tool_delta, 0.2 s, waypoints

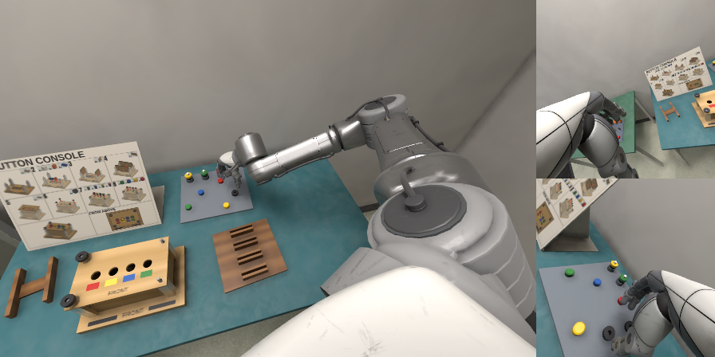R -136 612 559, 0 100 0, -70 0 71, 54, tips 13 16 134, 26 86 136, 7 86 135, -11 43 71. L -610 136 -160, 0 100 0, 62 0 -79, 104, tips 9 10 133, 25 -112 135, 7 -113 135, -11 -113 131. Base. Head -38 47. Camera 1516, 0 73 68, 100 0 0

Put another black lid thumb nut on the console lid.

R489501523500500501501t500500500i500500500r500500500 L500500500500500500500 B500500500 E501500
